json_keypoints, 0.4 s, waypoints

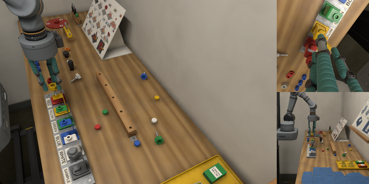R 314 111 160, 0 0 -100, -32 -95 0, 40. Base. Camera 318 -529 672, 36 63 -69, 89 -46 4
{"arm": {"points": [314.0, 111.7, 279.8, 323.9, 139.6, 159.7, 304.6, 82.8, 159.9]}, "base": [0.0, 0.0, 0.000]}

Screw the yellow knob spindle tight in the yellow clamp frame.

{"arm": {"points": [313.1, 111.6, 280.1, 295.7, 135.6, 160.0, 331.5, 87.5, 160.2]}}
